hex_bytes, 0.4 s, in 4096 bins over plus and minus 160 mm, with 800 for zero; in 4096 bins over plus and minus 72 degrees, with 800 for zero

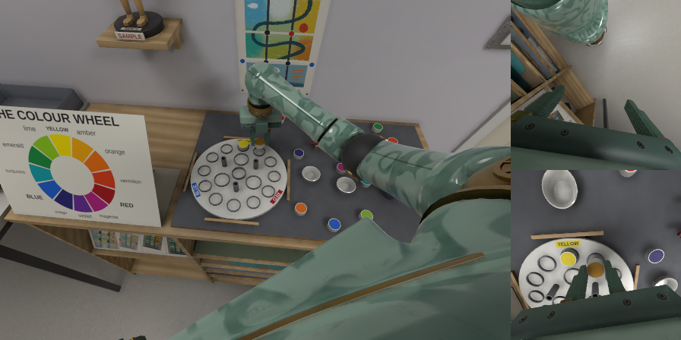R 14 535 483, 0 100 -1, 100 0 7, 30. L -327 722 -57, -3 99 10, -77 4 -63, 110. Base. Head -30 55. Camera 1427, 0 82 57, 100 0 0

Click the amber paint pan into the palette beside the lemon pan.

8057FF87E7FD8027FBCFA800800800800800800000800800800800800
